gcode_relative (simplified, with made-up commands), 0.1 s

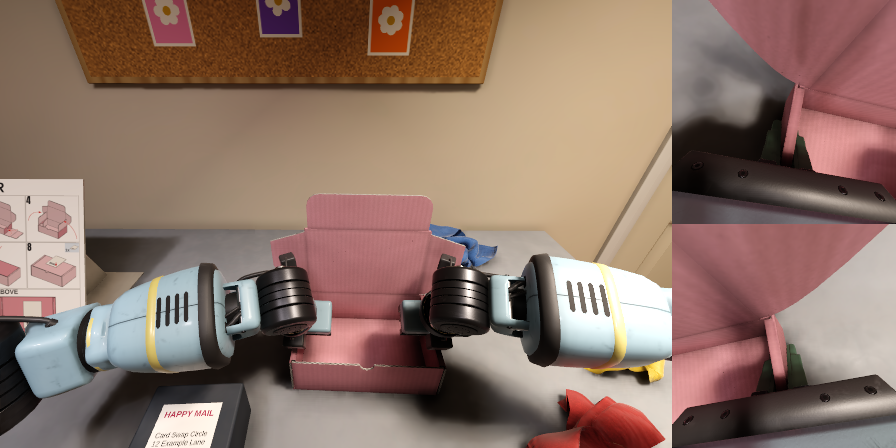R 593 -163 20, 49 -3 -87, -4 -100 1, 10. L 596 62 21, 51 -1 -86, -4 -100 -1, 9. Base. Head 0 32. Camera 220 0 481, 85 0 -52, 0 -100 0

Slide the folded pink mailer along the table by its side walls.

T1 G91 G1 X-9.9 Y-3.7 Z0.1 A0.0 B0.0 C0.0 S7.8
T2 G91 G1 X-11.0 Y-3.6 Z0.0 A0.0 B0.0 C0.0 S7.8
